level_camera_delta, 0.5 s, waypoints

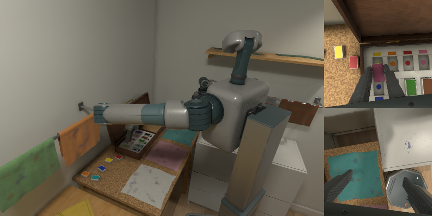R 336 696 1354, 0 100 0, 75 0 -66, 128. L -207 803 1093, -25 97 8, 31 0 95, 29. Base. Camera 910, 2 44 90, 100 -4 0

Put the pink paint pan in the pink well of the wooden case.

R500500499500500500500 L535505620500509500497 B500500500
